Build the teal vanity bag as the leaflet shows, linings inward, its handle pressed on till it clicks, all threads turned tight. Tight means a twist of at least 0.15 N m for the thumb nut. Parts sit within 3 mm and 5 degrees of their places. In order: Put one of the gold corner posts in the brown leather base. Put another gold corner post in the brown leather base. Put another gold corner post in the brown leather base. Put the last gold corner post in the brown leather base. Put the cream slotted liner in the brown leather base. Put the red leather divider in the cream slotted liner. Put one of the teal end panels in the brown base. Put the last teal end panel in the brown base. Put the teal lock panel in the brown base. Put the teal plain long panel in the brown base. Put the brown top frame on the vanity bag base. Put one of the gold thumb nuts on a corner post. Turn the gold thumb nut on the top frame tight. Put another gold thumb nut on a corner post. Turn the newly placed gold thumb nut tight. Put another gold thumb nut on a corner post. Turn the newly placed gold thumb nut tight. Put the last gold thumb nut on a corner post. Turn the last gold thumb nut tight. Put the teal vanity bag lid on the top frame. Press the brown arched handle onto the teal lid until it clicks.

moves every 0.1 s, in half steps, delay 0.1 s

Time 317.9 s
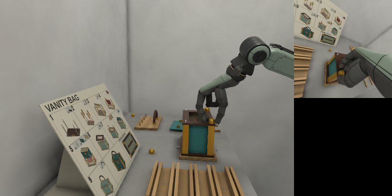C510 R555555443501600500419501558027t519533649i531579650m508579650r487548580e664516446

R500500500497434501500
R499502502498436499500
R499502502498436499500
R500502500498436499500
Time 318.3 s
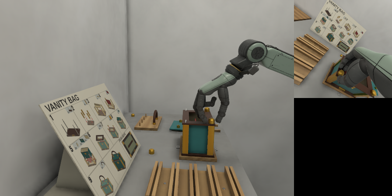C510 R555555443501600500401501511027t519533649i531579650m508579650r487548580e668518451

R500502500498438499500
R498500499497438501500
R499500502498436499500
R499500502498434499500
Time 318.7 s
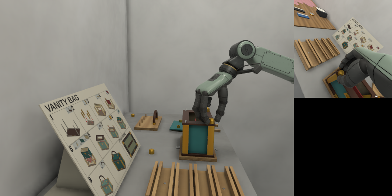C510 R555555443501600500407501463027t519533649i531579650m508579650r487548580e665517456

R498500499498432499500
R500502500498430499500
R500500500498426499500
R499500502499426497500
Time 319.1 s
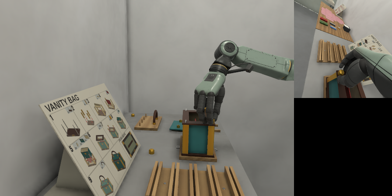C510 R555555443500600500440500420027t519533649i531579650m508579650r487548580e654510460

R500500500499426497500
R500500500501426498500
R500498500501430498500
R500498500499440497500
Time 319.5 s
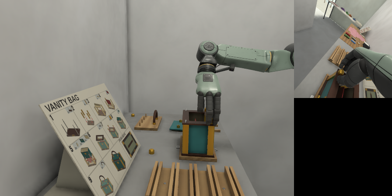C510 R555555443500600501485501401027t519533649i531579650m508579650r487548580e642501463

R500498500498450499500
R500498500500454500500
R500498500500456500500
R500500500501472498500
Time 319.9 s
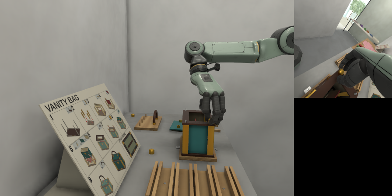C510 R555555443500600500528500404027t519533649i531579650m508579650r487548580e626484462

R500500500501490498500
hold
hold
hold
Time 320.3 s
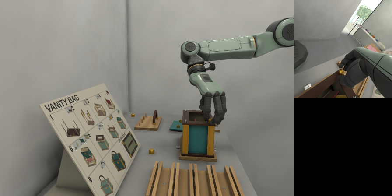C510 R555555443501600501533500406027t519533649i531579650m508579650r487548580e623481462

hold
Rt500504500i500496500m500497500
Rt500506500i500494500m500495500
Ri500494500m500495500
Rt500505500i500494500m500495500
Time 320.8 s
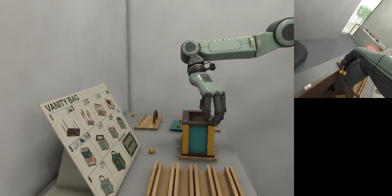C510 R555555443501600501533500405021t519536649i531575650m508577650r487548580e623481462

Rt500500499i500494500m500495500
Ri500499499m500495500
Rm500498500
Rt501508499i499495499m500499499r500500499
